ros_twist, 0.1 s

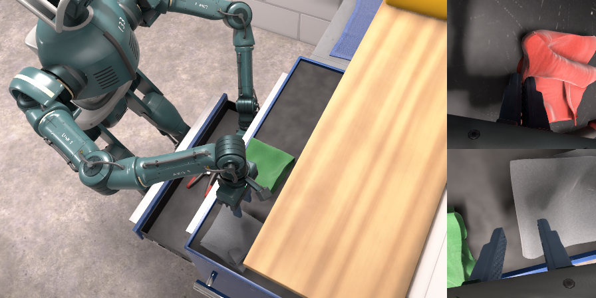R 623 -196 440, 10 -11 -99, 0 -99 11, 37. L 445 130 18, 25 -41 -87, -1 -91 43, 4. Base. Camera 886 -516 1417, -34 38 -86, 86 49 -12

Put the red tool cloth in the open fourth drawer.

right_twist: {linear: {x: 0.000, y: 0.000, z: 0.000}, angular: {x: 0.00, y: 0.00, z: 0.00}}
right_gripper: {position: 0.037}
left_twist: {linear: {x: 0.002, y: 0.012, z: 0.011}, angular: {x: -0.10, y: 0.00, z: 0.00}}
left_gripper: {position: 0.016}
cmd_vel: {linear: {x: 0.000, y: 0.000}, angular: {z: 0.00}}
